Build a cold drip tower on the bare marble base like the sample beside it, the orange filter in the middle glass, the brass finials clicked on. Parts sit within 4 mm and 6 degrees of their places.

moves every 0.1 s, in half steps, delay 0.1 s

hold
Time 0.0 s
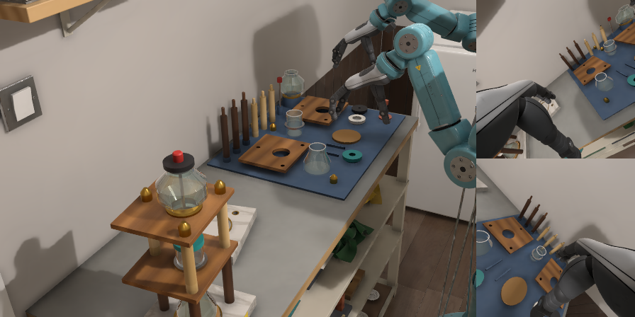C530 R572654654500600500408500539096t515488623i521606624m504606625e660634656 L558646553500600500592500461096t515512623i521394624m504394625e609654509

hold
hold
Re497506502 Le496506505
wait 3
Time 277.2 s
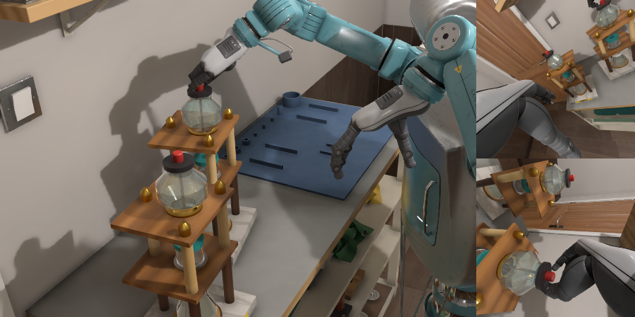C530 R468614536447572545436500423017t515525624i515570625m507544572e528600599 L543616448500600500600500509096t515512623i521394624m504394625e579611392

R500470500m499500502
R513454499e512470493
R536444497
R562448495
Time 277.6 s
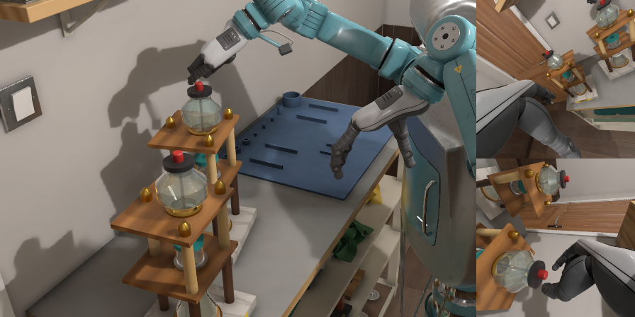C530 R469609536447572545436500423017t515524624i515570625m506543573e530597598 L543616448500600500600500509096t515512623i521394624m504394625e579611392

R588464491
R602476490
R603482492e521470504
R587486494e520472502
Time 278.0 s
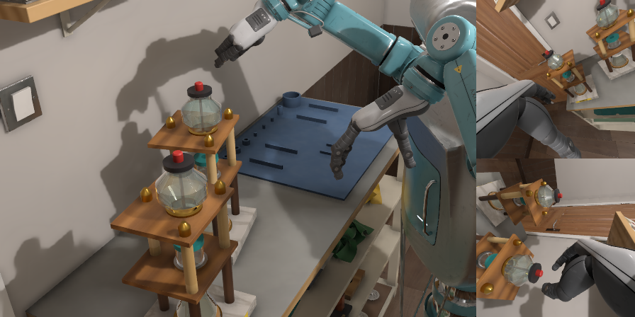C530 R486600535446572545436500423017t515524624i515570625m506543574e533590599 L543616448500600500600500509096t515512623i521394624m504394625e580611392

R562490495e515478498
R536494497
hold
hold
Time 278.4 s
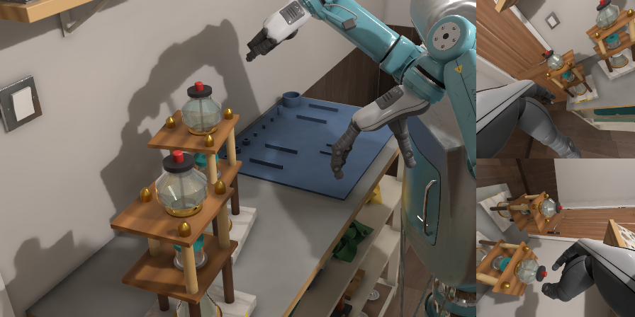C530 R500598534446572545436500423017t515524624i515570625m506543574e537586599 L543616448500600500600500509096t515512623i521394624m504394625e579611392

hold
hold
hold
hold
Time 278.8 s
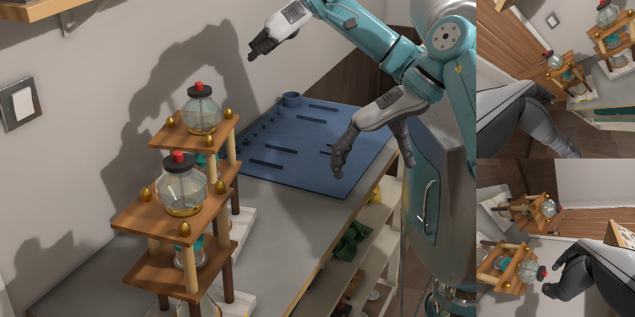C530 R500598534447572545436500423017t515524624i515570625m506543574e537586599 L543616448500600500600500509096t515512623i521394624m504394625e579611392

hold
hold
hold
hold
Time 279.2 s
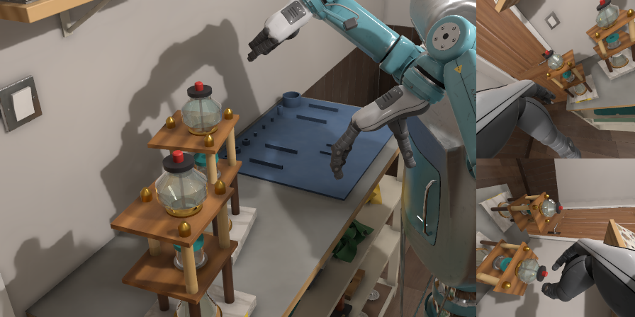C530 R500598534447572545436500423017t515524624i515570625m506543574e537586599 L543616448500600500600500509096t515512623i521394624m504394625e579611392

done
